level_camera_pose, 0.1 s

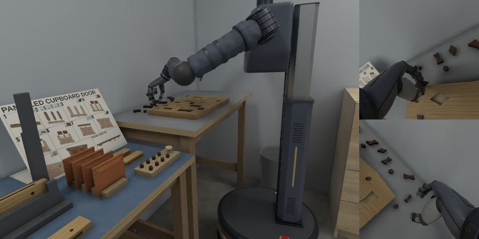R 105 160 1600, 0 100 0, -96 0 30, 50, tips 15 14 124, 23 80 125, 6 79 125, -10 40 66, -21 39 60. L -141 226 1236, -6 100 1, 97 6 -22, 17, tips 16 -31 124, 24 -62 124, 6 -66 125, -10 -42 56, -22 -42 51. Base. Camera 1133, -1 27 96, 100 5 0
R526540650500600500404500530050t500500500i500500500m500500500r500500500l500500500 L465557559494600501597506478017t500500500i500500500m500500500r500500500l500500500 B500500500

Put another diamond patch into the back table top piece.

Rt500501500r500500501 L475557562495600501595505468003t500490497i499503499m500506498r500500501
